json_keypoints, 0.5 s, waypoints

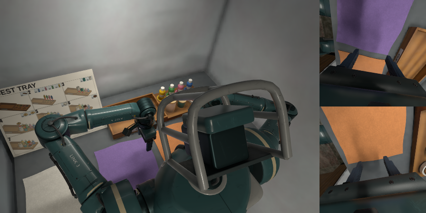R 311 -265 101, 0 0 -100, 100 -1 0, 60. L 343 20 123, 0 -1 -100, 100 -1 0, 78. Base. Camera -104 243 903, 57 -35 -74, -45 -89 8
{"right": {"points": [310.7, -265.6, 220.6, 270.3, -265.2, 100.6, 350.8, -265.7, 100.5]}, "left": {"points": [342.7, 21.2, 243.1, 391.8, 20.1, 123.1, 294.0, 20.6, 123.0]}, "base": [0.0, 0.0, 0.000]}

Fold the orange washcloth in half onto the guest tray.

{"right": {"points": [311.0, -271.0, 170.9, 272.3, -270.4, 50.9, 349.7, -270.9, 50.9]}, "left": {"points": [318.7, -63.3, 194.2, 356.5, -63.8, 74.1, 280.7, -63.4, 74.2]}, "base": [-0.2, 0.0, 0.000]}
